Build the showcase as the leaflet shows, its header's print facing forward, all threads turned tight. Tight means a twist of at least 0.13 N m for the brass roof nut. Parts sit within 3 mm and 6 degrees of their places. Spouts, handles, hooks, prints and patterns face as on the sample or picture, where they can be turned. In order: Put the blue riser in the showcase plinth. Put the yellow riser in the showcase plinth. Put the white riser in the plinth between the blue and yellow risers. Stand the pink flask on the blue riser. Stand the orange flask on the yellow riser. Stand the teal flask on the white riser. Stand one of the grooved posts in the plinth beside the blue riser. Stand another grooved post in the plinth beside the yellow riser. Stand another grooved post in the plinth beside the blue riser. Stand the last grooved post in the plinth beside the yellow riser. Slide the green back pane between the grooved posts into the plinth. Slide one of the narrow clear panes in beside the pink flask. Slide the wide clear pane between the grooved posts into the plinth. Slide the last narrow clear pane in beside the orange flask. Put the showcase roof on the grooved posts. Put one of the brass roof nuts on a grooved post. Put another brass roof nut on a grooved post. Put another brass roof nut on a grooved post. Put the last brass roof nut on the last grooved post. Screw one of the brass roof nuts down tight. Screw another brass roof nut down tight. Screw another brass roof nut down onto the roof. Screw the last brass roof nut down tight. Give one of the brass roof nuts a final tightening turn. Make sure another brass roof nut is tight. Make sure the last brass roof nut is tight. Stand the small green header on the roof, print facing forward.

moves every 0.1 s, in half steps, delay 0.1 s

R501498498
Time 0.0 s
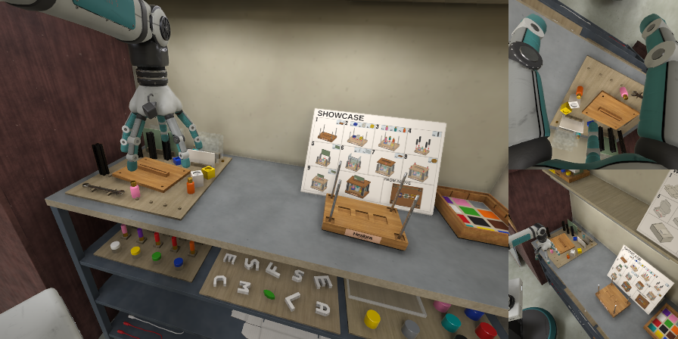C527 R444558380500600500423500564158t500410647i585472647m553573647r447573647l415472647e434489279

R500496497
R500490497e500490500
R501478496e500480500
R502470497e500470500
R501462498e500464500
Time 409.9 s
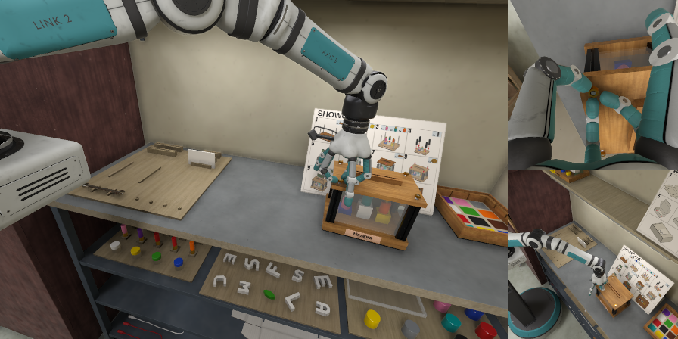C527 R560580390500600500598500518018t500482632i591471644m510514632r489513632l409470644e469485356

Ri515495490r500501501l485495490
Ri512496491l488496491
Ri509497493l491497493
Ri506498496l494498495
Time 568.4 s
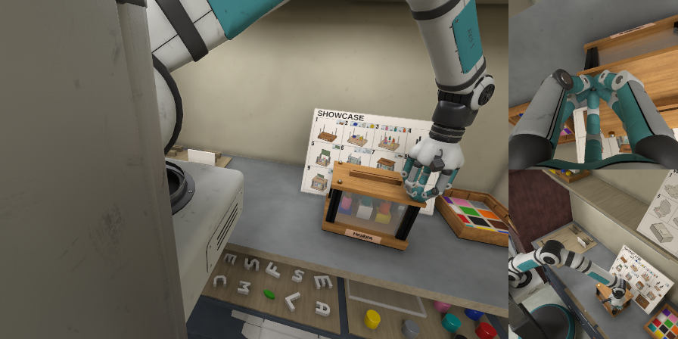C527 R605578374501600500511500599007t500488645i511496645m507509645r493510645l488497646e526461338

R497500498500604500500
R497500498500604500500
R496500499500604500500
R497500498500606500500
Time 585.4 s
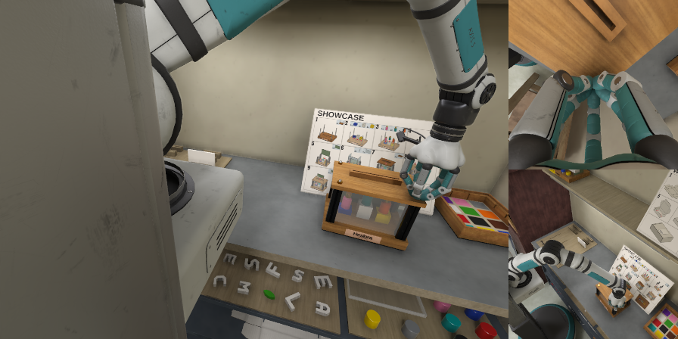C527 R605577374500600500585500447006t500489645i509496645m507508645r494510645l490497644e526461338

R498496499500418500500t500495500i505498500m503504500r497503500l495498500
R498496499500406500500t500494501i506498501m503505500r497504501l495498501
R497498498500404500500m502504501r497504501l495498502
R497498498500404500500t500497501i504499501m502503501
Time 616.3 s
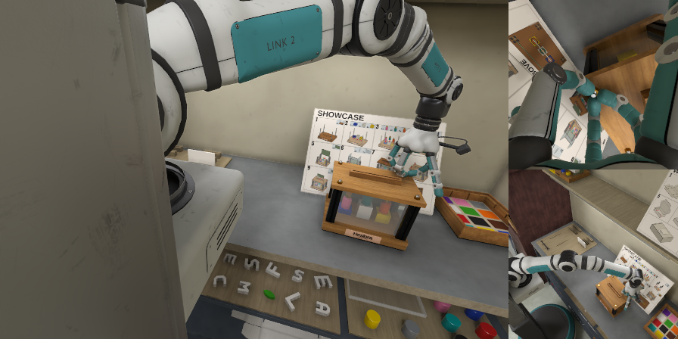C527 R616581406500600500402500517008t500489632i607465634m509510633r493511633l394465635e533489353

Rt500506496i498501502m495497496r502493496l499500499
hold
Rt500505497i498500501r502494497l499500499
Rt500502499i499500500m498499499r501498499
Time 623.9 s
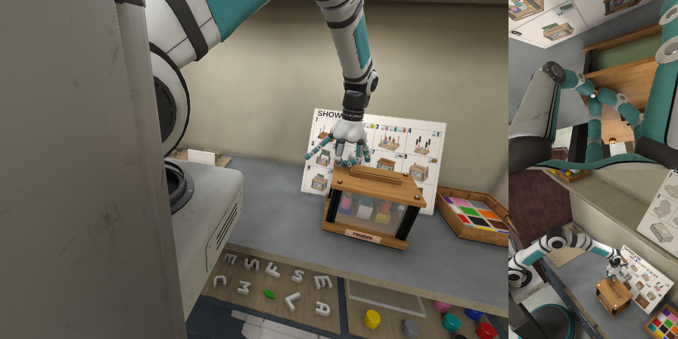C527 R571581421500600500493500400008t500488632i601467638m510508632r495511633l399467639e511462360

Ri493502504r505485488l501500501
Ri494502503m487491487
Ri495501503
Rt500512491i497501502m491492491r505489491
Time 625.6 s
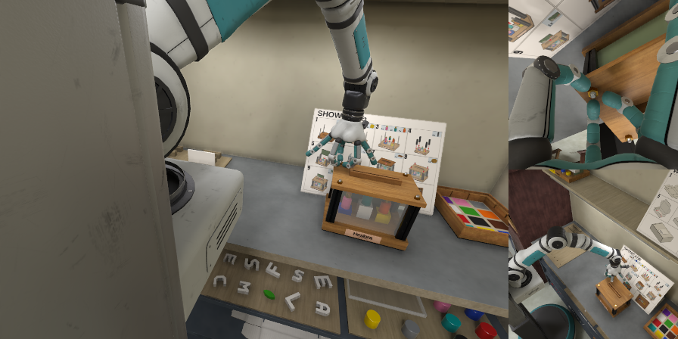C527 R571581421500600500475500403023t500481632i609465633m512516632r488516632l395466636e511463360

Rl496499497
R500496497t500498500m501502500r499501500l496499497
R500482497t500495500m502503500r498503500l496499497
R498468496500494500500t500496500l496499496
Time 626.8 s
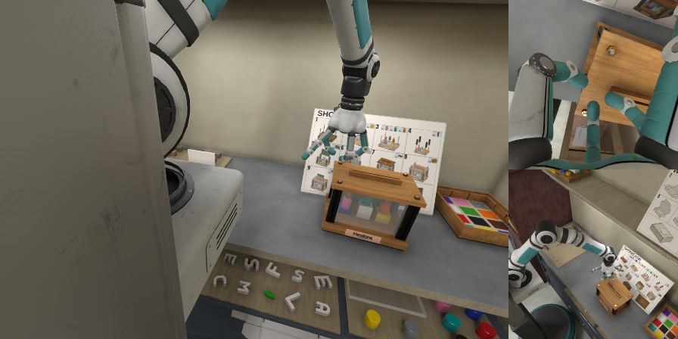C527 R564571410501600500564500423030t500476633i613464629m514519632r486519633l387464629e504450351

R491500454500408500500
R491504454500408500500
R491506454500408500500
R491508457500408500500
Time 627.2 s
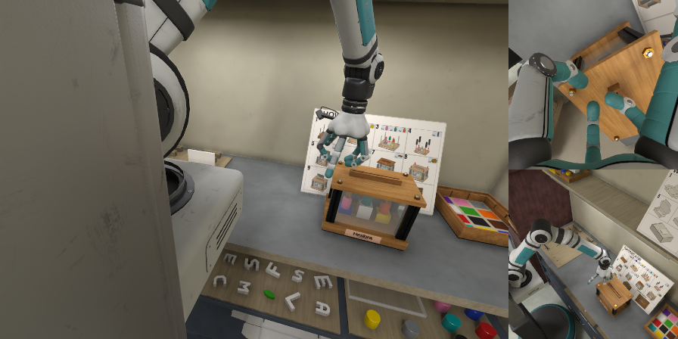C527 R562571401500600501598500482030t500476633i613464629m514519632r486519633l387464629e503446346

R491512457498408499500
R491518457498414499500
R494522471499442502500
R498524486499472502500
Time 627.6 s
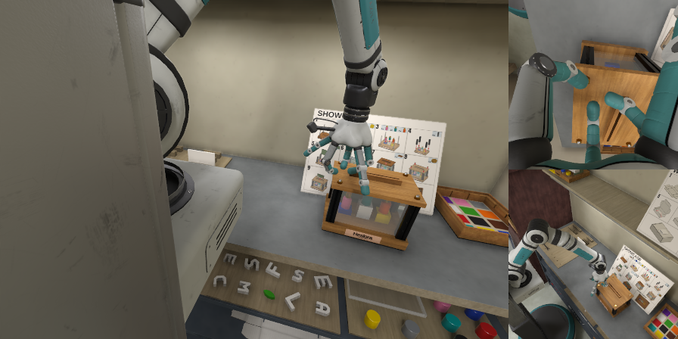C527 R560575392501600500588499548030t500476633i613464629m514519632r486519633l387464629e502443343

R499516494500490500500
hold
hold
R498498499500500500500
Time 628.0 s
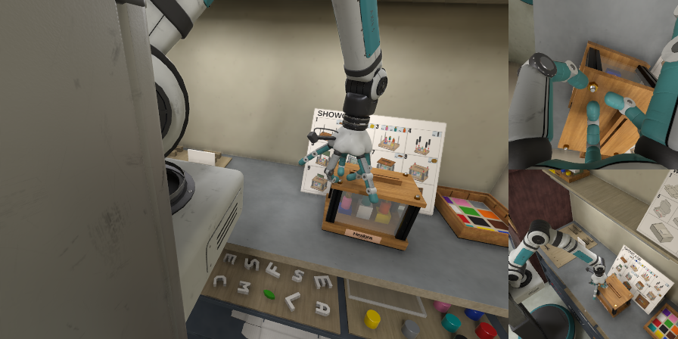C527 R560578390500600500581500559030t500476633i613464629m514519632r486519633l387464629e504444343

hold
R498502499500498500500t500504500m498498500r502497500
R500508497500496500500t500505500m497497500r503496500
R500512497500494500500t500505500m497497500r503496500
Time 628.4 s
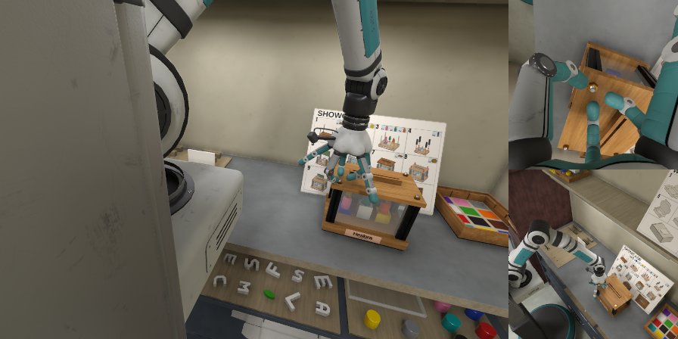C527 R560578390500600500580500559030t500476633i613464629m514519632r486519633l387464629e504445343

R500512497500494500500t500505500m497496500r503496500
R500508497500494500500t500505500m498496500r503496500
R498504499t500505500m498496500r503496500
R498500499t500505500m497496500r503496500
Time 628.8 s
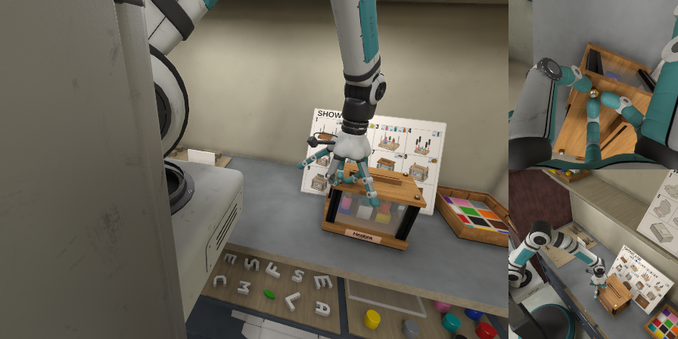C527 R560581390500600500578500563017t500484633i613464629m510514632r490513633l387464629e505446344

Rt500505500m497496500r503496500
Rt500499500m497496500r503496500
Rm497496500r500500499
Rt500505497i499500501m498498498r502497497l501500501
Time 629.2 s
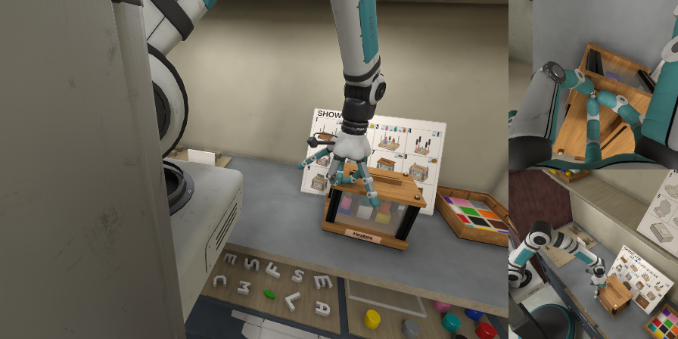C527 R560581390500600500577500563009t500487633i613464629m508510633r493510634l387464629e505446344

Rt500512492i495501504m495494493r505493493l505501504
R498500496500514500500t500517487i494502505m493491489r509489489l506502505
R500500497501540498500t500517486i494502505m492489489r509487488l506502505
R500500497500560500500i494502505l506502505
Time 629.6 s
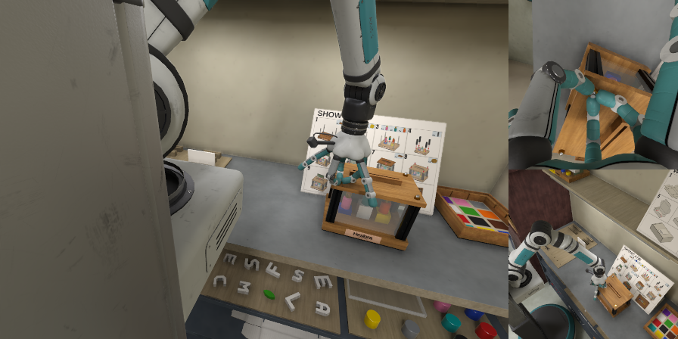C527 R560581390500600500580500560008t500488633i609464632m507509632r493510633l391465632e505446344

R498500499500570500500i494502505l506502505
R498500499500574500500i494502504m490489488l506502504
R498500499500576500500i494502504l506502504
R498500499500560500500i494502504m489490488l506502504
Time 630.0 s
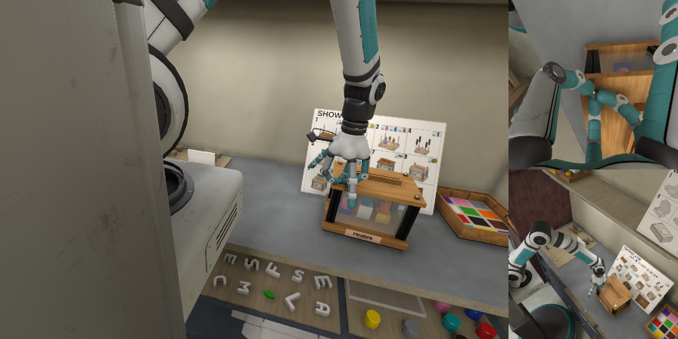C527 R560581390500600500599500515008t500489633i602467638m509509632r495511633l398467638e505446344

R500500497500530500500i493502504m488491488r506484487l507502504
Ri493502504l507502504
Ri494502503m487491488r505484487l506502503
Ri495502503l505502503
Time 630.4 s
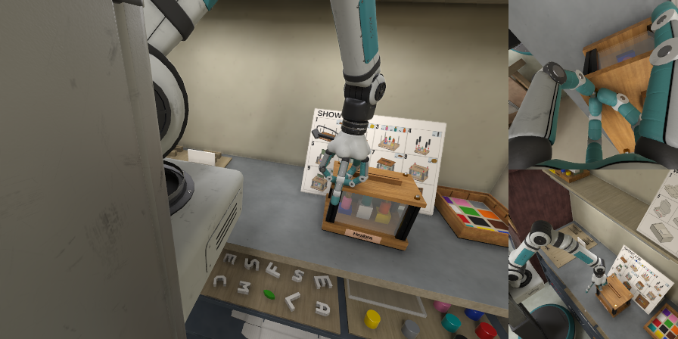C527 R560581390500600500599500488008t500489633i594469642m510508632r495512633l406469642e505446344

Rt500508493i499500501m493495494r503491494l501500500
Rt500501500i503499499m500499500r501500500l497499499
Rt500499500m500501500r500501500
Rt500499500m501501500r499501500
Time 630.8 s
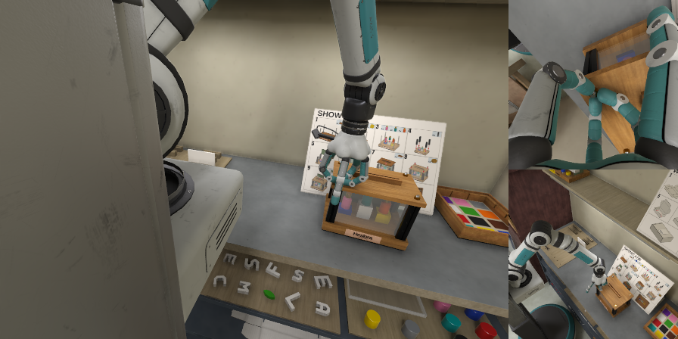C527 R560581390500600500599500488009t500488633i593470644m510508632r495512633l407470643e505446344

Rt500499500i501500499m501501500r499501500
Rt500498500m501502500r498501500
Rt500494500i501500499m503505500r496504500l499500499
Rt500492500i510497494m502506500r494505500l491497494
Rt500492500i513496491m501505500r493505500l489497493
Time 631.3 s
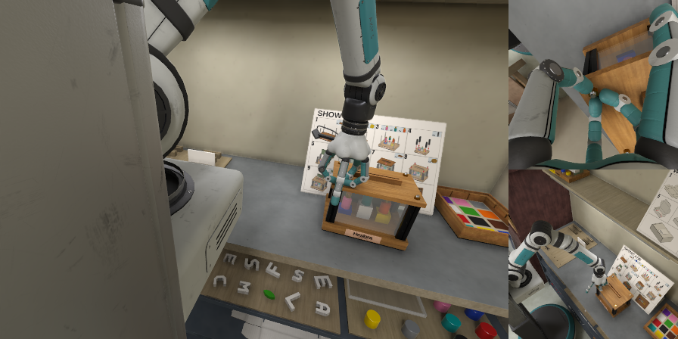C527 R560581390500600500599500488014t500486632i594469643m511510632r494514632l405469643e505446344

Ri513496491r496501500l488496491
Rt500497500i510497492m499502500r499499500l491497493
Rt500500501i507498494l493497493
Rt500502500m499500500
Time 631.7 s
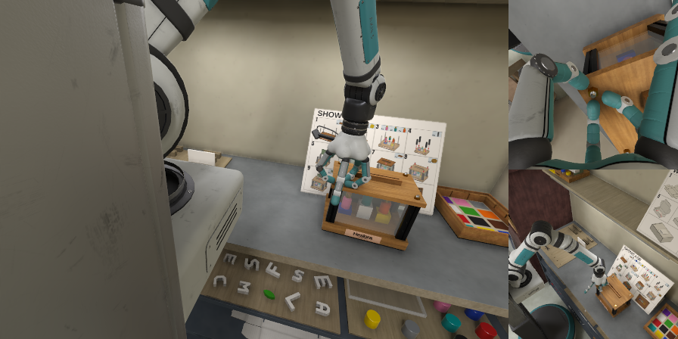C527 R560581390500600500599500488025t500478632i609465633m512515632r488517632l394466635e505446344

Rt500505498i500500499m498497498r501498498l497499498
Rt500507496i497501502m496495497r503496497l502501501
R498490499i495501504l505502504
R498476499t500498502i502499498m501502502r499501502l496499496
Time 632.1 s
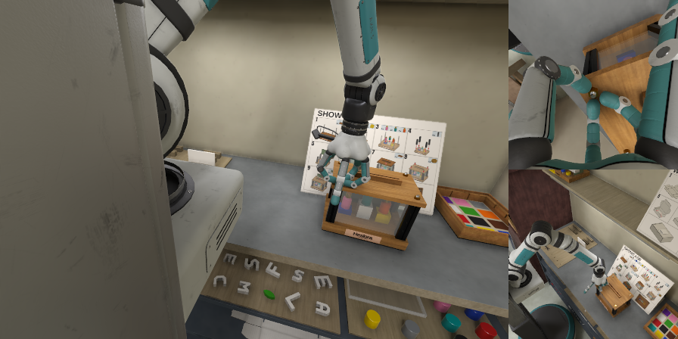C527 R560581390500600500599500488016t500484630i606466635m509512630r490514630l392465634e505446344

R493456503i506498495
R483436510
R477436515t500499501
R477454515i504499496
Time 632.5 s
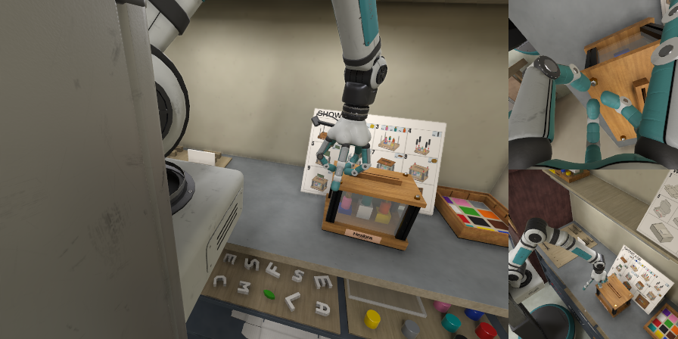C527 R558571392500600500599500488021t500481632i609465633m511515632r489515632l388464629e501442342

R485476511i503499497
Ri503499497
R498498499
hold
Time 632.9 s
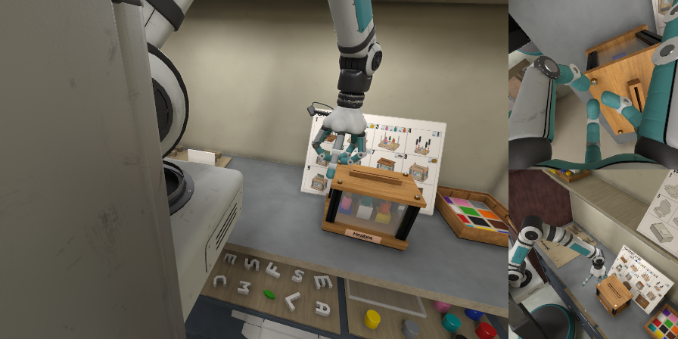C527 R555566394500600500599500488022t500481633i610464632m511515633r489515633l387463629e497440340

Ri503499497
Rt500497503m502503503r498502503
Rt500482512m509513510r491512510
Rt500457517m526536517r475535517
Rt500444512m535548513r466548513
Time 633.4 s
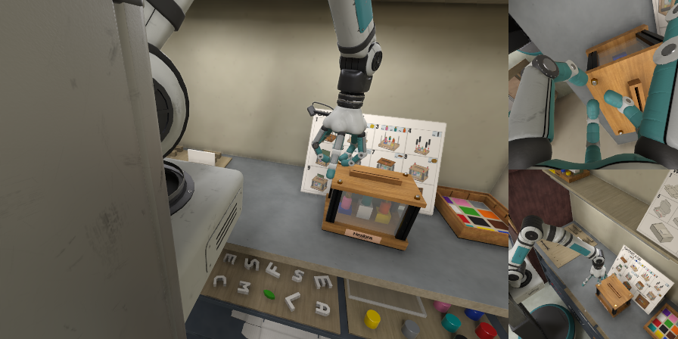C527 R555566394500600500599500488031t500476637i611464631m513519636r486519636l387463629e497440340

Rt500449502m532544503r468544503
Rt500469496
Rm509512496r491512496
hold
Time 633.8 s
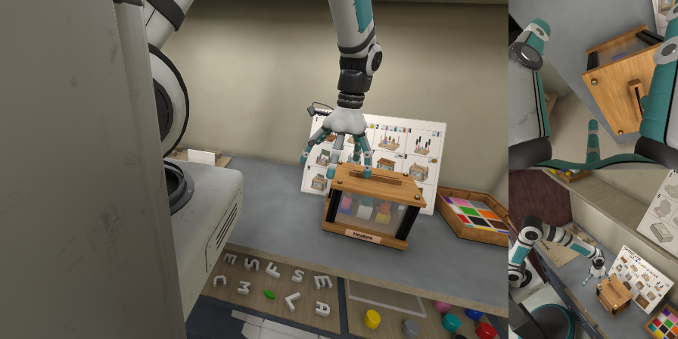C527 R555566394500600500599500488157t500412647i611464631m551570648r449570648l387463629e497440340

hold
hold
R498484499t500509500i502499498m498497500r502497500
R494472501500498500500t500512500m496494500r504494500
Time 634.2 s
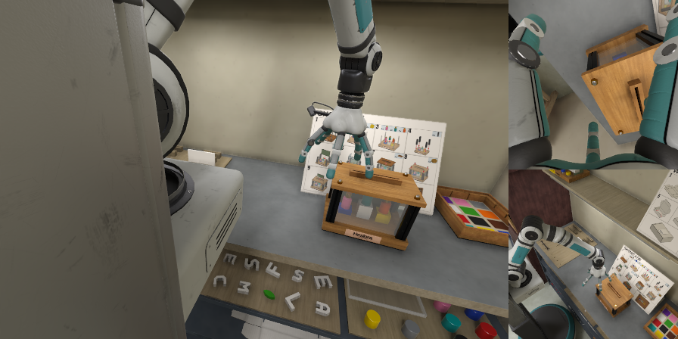C527 R555566394500600500599500488158t500410646i611464631m553572647r448572647l387463629e497440340

R470472521501488498500t500512500m494492500r506492500
R441482544500478500500t500509500i501500499m494492500r506492500
R420494563500470500500t500506500m494492500r506492500
R410504571500466500500t500505500m494492500r506492500
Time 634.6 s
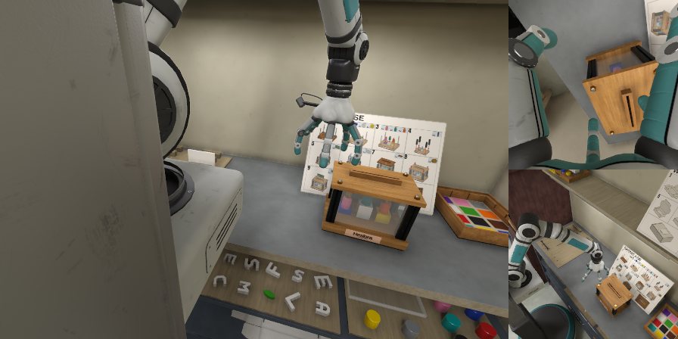C527 R547562400500600500600500499137t500425647i612463630m546563647r455562647l387463629e492438340

R406510573500466500500t500504500m494491500r506491500
R406514573502466501500t500505500m494491500r506491500
R406514573502464501500t500506500m494491500r506491500
R408514574502464501500t500507500m493491500r507491500
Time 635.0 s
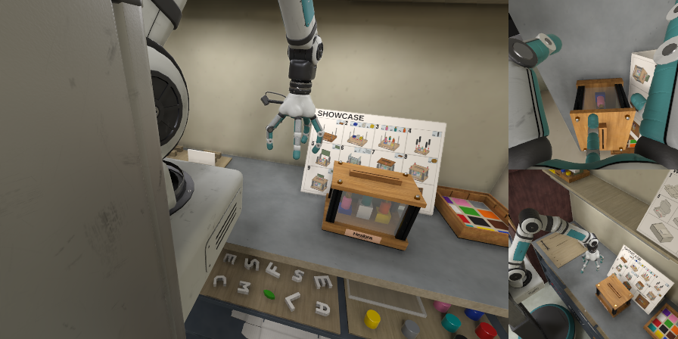C527 R526564417501600500597499526116t500431647i611464631m538552647r462552647l387463629e486438347

R408514574502464501500t500508500m493491500r507491500
R408514574502464501500t500508500m493491500r507491500
R408512574500464500500t500508500m493491500r507491500
R408512574499466502500t500507500m493491500r507491500
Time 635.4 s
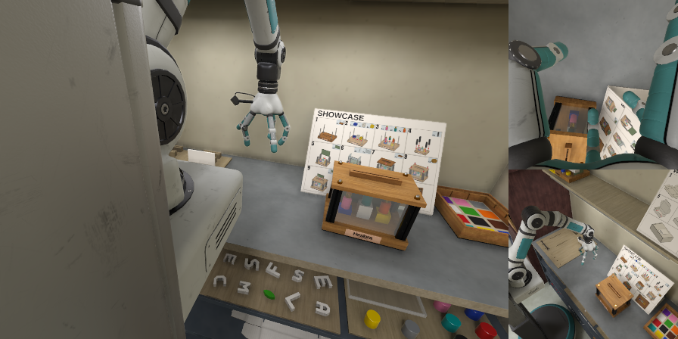C527 R506568434501600500586499551092t500441647i611464631m530542647r470542647l387463629e479442356

R408512574500466503500t500508500m493490500r507490500
R409512575502464501500t500510500m493490500r507490500
R408510574502464501500t500511500m493490500r507490500
R408510574502464501500t500511500m493490500r507490500
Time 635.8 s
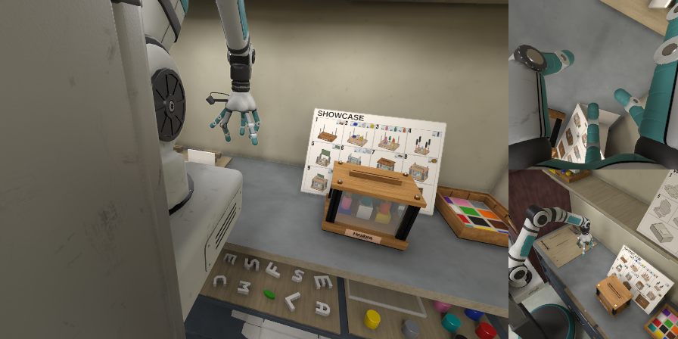C527 R488570448501600499572500570070t500450647i611464631m523532647r477532647l387463629e472448367

R409510572502466501500t500511500m493490500r507490500
R409510572502466501500t500511500m493490499r507490499
R407510571502464501500t500511500m493490499r507490499
R408510570502464501500t500511500m496495500r504495500
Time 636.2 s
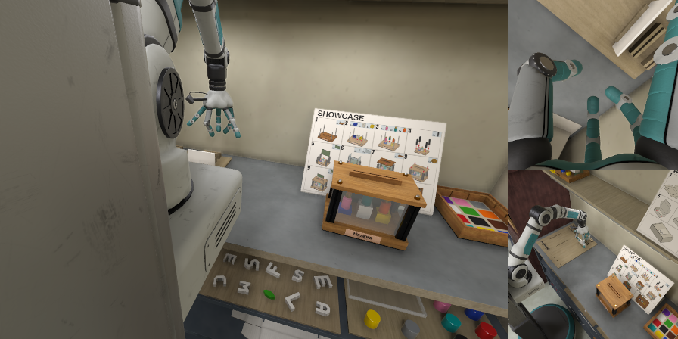C527 R464573467501600499548500588038t500466647i611464631m514519647r486519647l387463629e464458377

R416510563502468501500t500511500m497496500r503496500
R428514552502474501500t500511500
R456520530502484501500t500503498i501499499m497496498r503496498
R483520510t500509495i499500501m494492495r506492495l503501503
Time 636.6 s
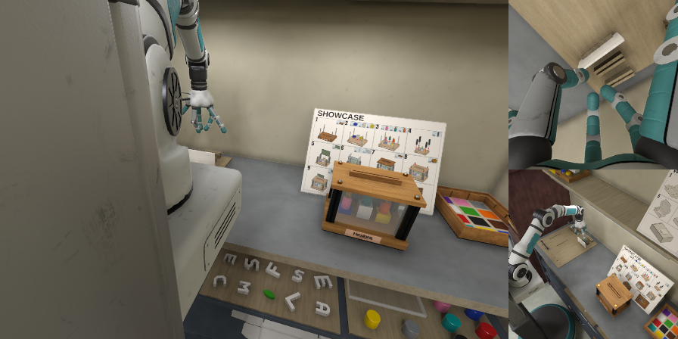C527 R447577480501600500527500596021t500479647i611464631m510514647r490514647l387463629e455471386

R499512502502498501500t500503500i501499498m500499500r500501500l499500500
Rt500502500i501500499m499499500r501499500l500500501
R502498497t500505497i499501501m497496497r503496497l504501504
Rt500499501i503499497m502503501r498502501l501500500
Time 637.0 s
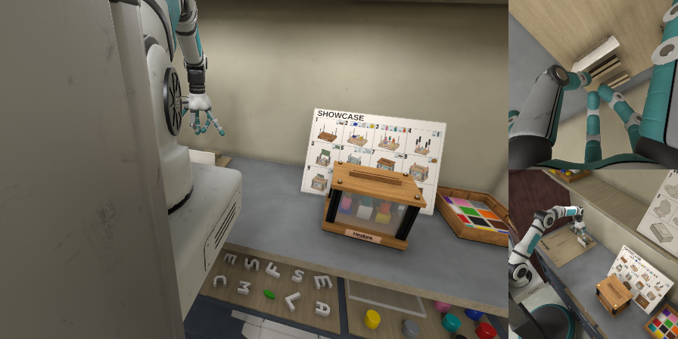C527 R446579481500600500525500597014t500483645i610464632m508511645r492511645l387463629e454475387

R502498497t500498501i503499497m501502501r499502501l499500499
R502510497t500501500i501499498m499500500r501500500l499500499
R502528497t500507496i498501502m496494496r504495496l502501502
R502558497i495502504m496495497r504495497l505502504
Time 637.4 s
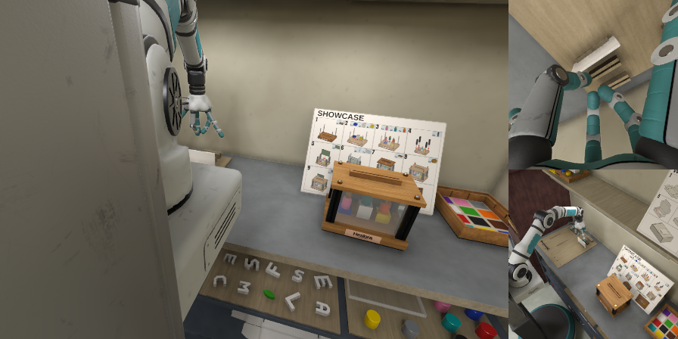C527 R446581481500600500526500597012t500484644i609465633m508511645r492511645l391465633e454475388

R502580497t500503498i495502504m498497498r502497498l506502505
R502582497t500500501i495502504m498500500r501499500l506502504
R502570497t500498501i494502504m499501500r501500500l506502504
R502550497t500498501r501501500
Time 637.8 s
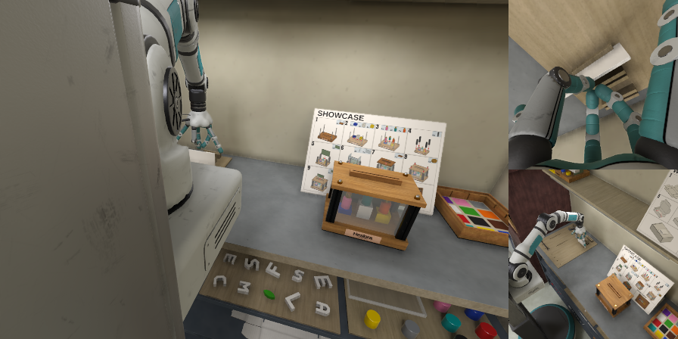C527 R446598481500600500526500597005t500489642i603467638m507507643r493507643l398467638e454484391

R502530497t500494504i508497494m503506503r497506503l490496492
R502514497t500495504
Rt500496502i511496491m501503502r499503502l490496491
Rt500499501i504499496m501502501r499502501l495498495
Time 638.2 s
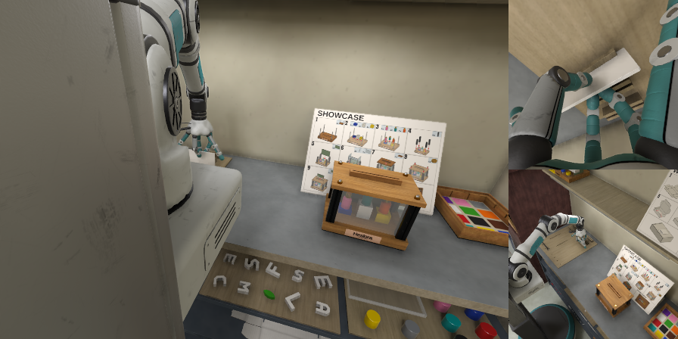C527 R446604481500600500526500597015t500483646i607465634m509512646r491512646l391464633e454489393

Ri504499496l497499497
Ri503499497
hold
R502496497l496499497
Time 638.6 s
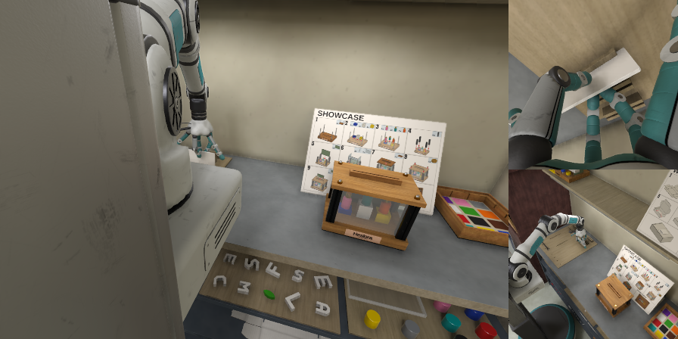C527 R446604480500600500526500597017t500483646i612464630m510513646r490513646l390464631e454489393

hold
Rl498500498
hold
hold
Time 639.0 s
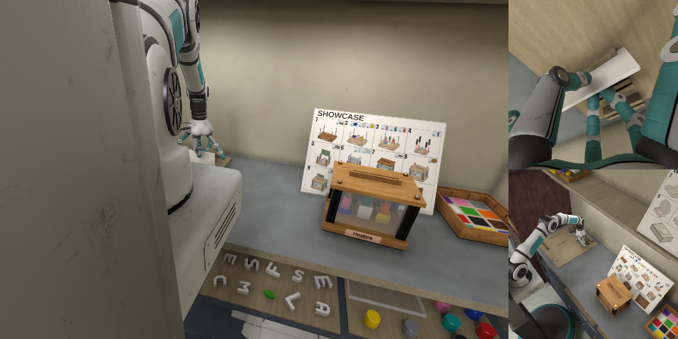C527 R446604480500600500526500597017t500483647i613463629m510513646r490513646l387463629e454488393

hold
Rt500503500m498498500r502497500
Rt500505500m497496500r503496500
Rt500505500
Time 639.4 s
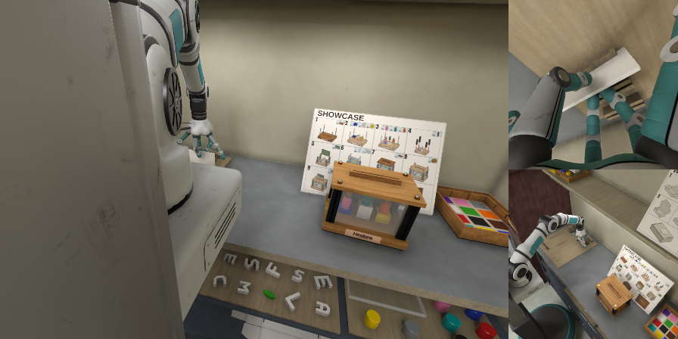C527 R446604480500600500526500597016t500484647i613463629m509513646r491513647l387463629e454488393

Rt500505500m497496500r503496500
Rt500505500m497496500r503496500
Rt500505500m497496500r503496500
Rt500500499m496494501r504495501
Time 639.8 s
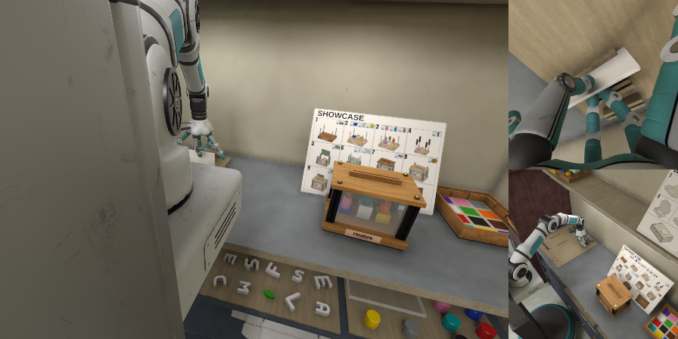C527 R446604480500600500526500597006t500490647i613463629m507509647r493509647l387463629e454488393

Rt500506496i499500501m496495496r504495496l501500501
Rt500516489i495502504m491488489r510488489l505502505
Rt500525483i494502505m486482482r514482482l506502505
Rt500525482i494502505m485481482r515481482l506502505
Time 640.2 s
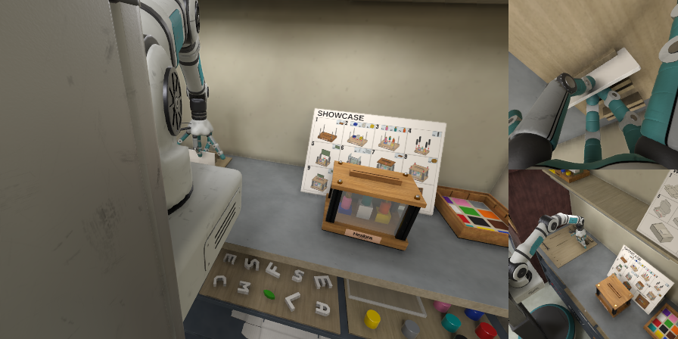C527 R446604480500600500526500597002t500491646i610464632m506507647r494507647l389464631e454489393

Ri494502505l506502505
Ri494502505l506502505
Ri494502504l506502505
Ri494502504l506502504
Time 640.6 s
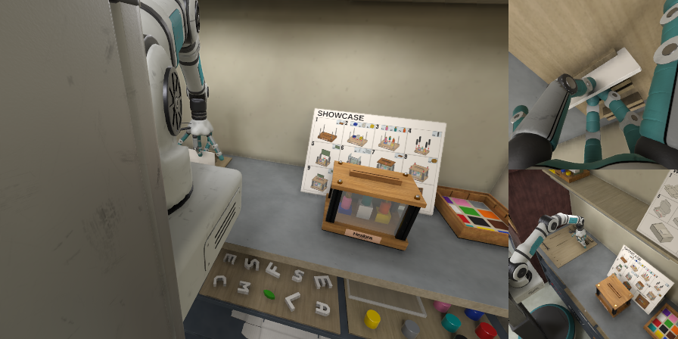C527 R446604480500600500526500597001t500492646i603467637m506507647r494507647l396467637e454488393

Ri505498495l495498496
Ri508497494l495498496
Ri508497493
Ri507498493l495498496
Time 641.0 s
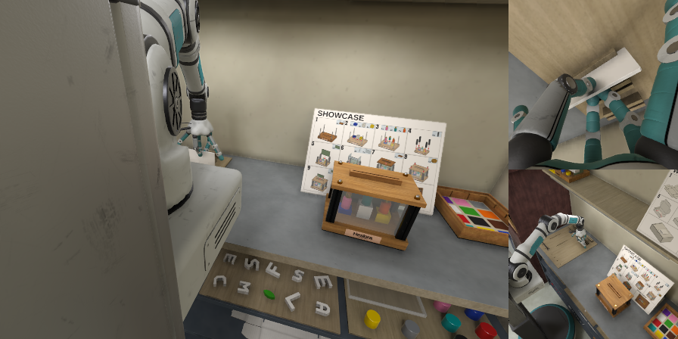C527 R446604480500600500526500597001t500492646i606465635m506507647r494507647l395466636e454488393

Rl495499495
Ri504499497l495499495
Rl495499495
hold
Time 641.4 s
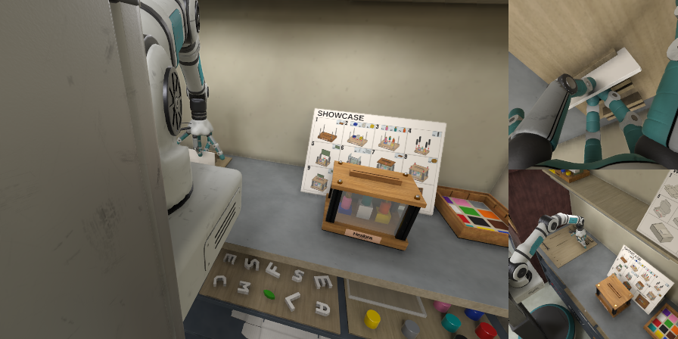C527 R446604480500600500526500597001t500492646i611464630m506507647r494507647l390465631e454488393

hold
hold
R502486497
R502474497
R501460496
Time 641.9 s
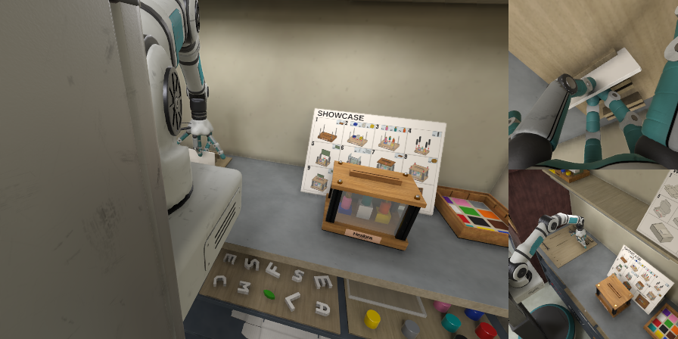C527 R446603480500600500526500597001t500492646i612464629m506507647r494507647l387464629e454488393

R503452495500502500500
R518446488500510500500
R536446477499522502500
R557452465500536500500
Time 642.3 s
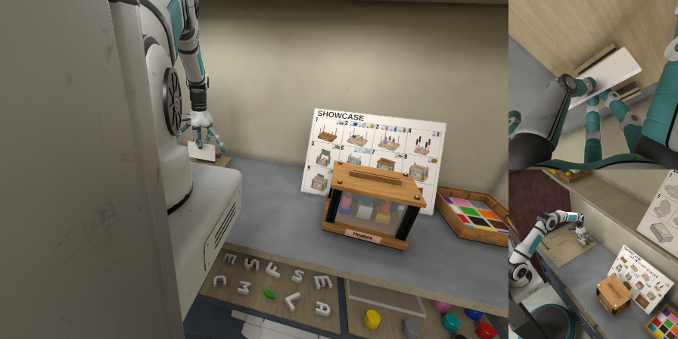C527 R448594479500600500529500596001t500492646i612464629m506507647r494507647l387464629e455481390

R574460455500548500500
R581466449500552500500
R581470449500552500500
R581472449500552500500
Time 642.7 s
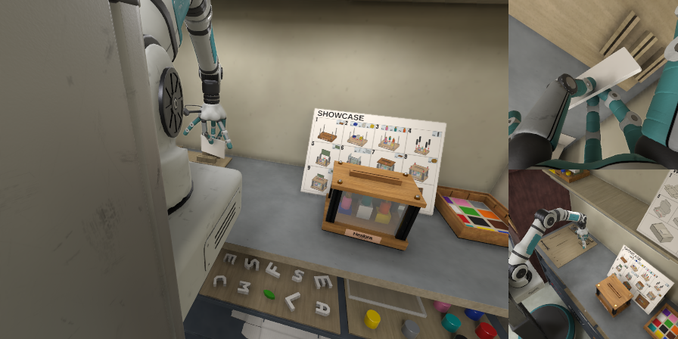C527 R462585471500600501558500581001t500492646i612464629m506507647r494507647l387464629e462468384

R581472449499552502500
R581472449497552500500
R581474452498552499500
R581474452498552499500
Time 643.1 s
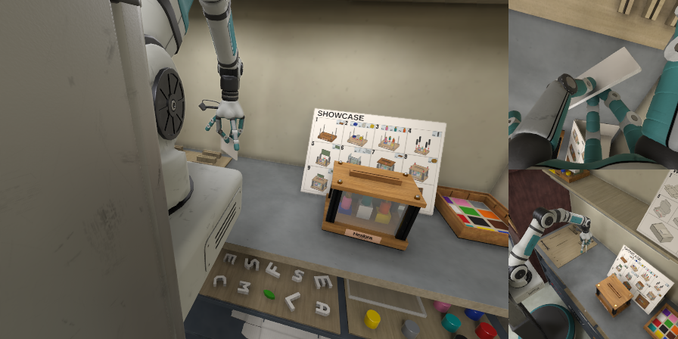C527 R480580461499600500585501553001t500492646i612464629m506507647r494507647l387464629e470459377

R581472449500552500500
R581470449500552500500
R581472452500552500500
R581472452498552499500
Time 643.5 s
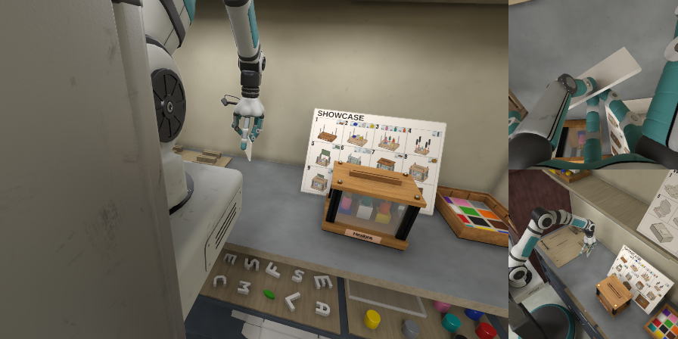C527 R497574450499600500599501515001t500492646i612464629m506507647r494507647l387464629e477452369

R579472451498552499500
R581470452500552500500
R581470452500552500500
R581470452498552499500
